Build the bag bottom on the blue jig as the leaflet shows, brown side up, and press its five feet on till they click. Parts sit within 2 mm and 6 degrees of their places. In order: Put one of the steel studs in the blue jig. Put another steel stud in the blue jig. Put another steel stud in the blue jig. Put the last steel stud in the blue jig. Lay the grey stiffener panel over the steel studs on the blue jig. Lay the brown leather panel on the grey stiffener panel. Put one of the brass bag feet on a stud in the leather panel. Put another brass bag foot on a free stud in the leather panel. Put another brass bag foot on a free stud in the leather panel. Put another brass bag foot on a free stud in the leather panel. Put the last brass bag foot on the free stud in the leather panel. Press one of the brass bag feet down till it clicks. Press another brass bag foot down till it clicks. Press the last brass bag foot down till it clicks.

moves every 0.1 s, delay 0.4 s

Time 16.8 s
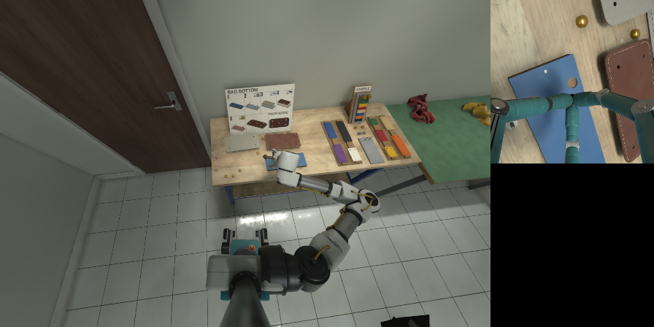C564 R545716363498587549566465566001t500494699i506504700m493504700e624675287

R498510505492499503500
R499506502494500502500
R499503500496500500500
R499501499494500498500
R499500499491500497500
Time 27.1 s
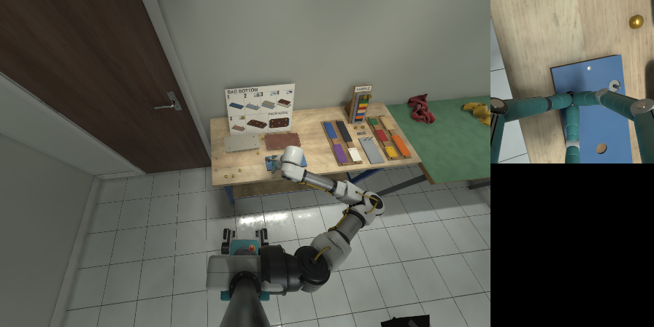C564 R545724354489595528555482581001t500493699i507503700m494504700e627674284

R498500501487500493500t500503499i494498498m505497498
R497501503484500492500
R495500504483500491500
R495500505484500491500
R496499503489500494500
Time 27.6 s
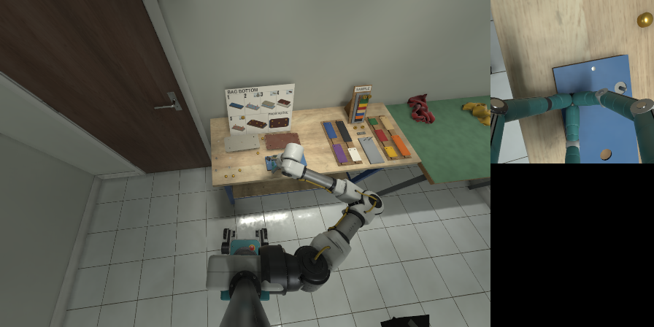C564 R545726354489597521555488583001t500493699i507503700m494504700e626674285

hold
hold
hold
hold
Rt500501500i497498499m503498499
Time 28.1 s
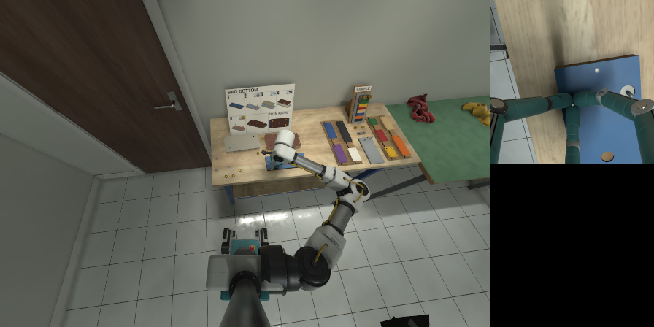C564 R545727355499600501554500584001t500493699i506503700m494504700e616672297

Rt500501500i500500501m500500501
Rt500499500i501501500m499501500
Rt500498500i501501500m499501500
Rt500497500i502501499m498501499
Rt500497500i502501500m497501500
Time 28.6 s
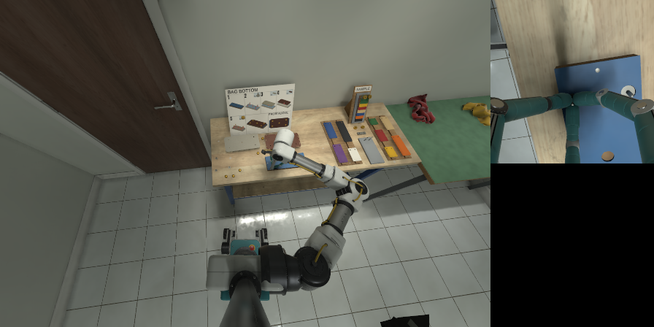C564 R545727355500600500554500584002t500493699i507503700m494504700e615672298

Rt500496500i505503500m495503500
Rt500496500i504502500m496502500
hold
hold
R499497499
R499493499
